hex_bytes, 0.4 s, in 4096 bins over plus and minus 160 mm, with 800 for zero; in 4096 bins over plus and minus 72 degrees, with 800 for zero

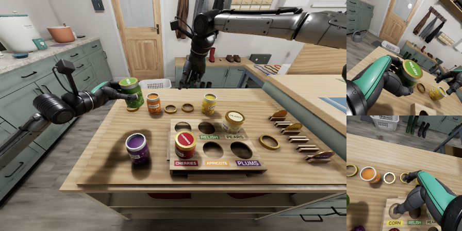R 44 232 450, -36 89 -28, 31 40 86, 88, tips 15 -5 125, 24 98 126, 6 98 126, -10 40 66, -21 40 59. L -164 231 396, 84 36 41, 44 0 -90, 65, tips 15 -7 125, 20 -88 125, 4 -88 125, -13 -86 122, -27 -84 109. Base. Head 0 30. Camera 434, 0 67 75, 100 0 0

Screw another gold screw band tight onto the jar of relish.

A47A5AA046FB6AB57215E8008008008008008008008008008008008008008008007AA6FD70E8537F47E2792800800800800800800800800800800800800800800800800800800800800
